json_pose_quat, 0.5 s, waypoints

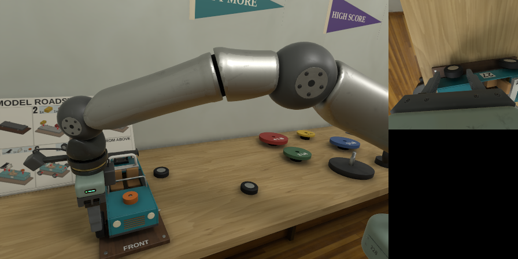R 752 23 922, 7 -13 -99, 49 -86 15, 64. Base. Camera 504 402 1250, 10 -95 -31, -99 -11 3
{"arm": {"position": [0.752, 0.023, 0.922], "rotation": [0.072, 0.964, 0.255, 0.019], "gripper": 0.064}, "base": [0.000, 0.000, 0.000]}

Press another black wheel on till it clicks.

{"arm": {"position": [0.768, 0.032, 0.906], "rotation": [0.148, 0.955, 0.253, 0.038], "gripper": 0.019}}
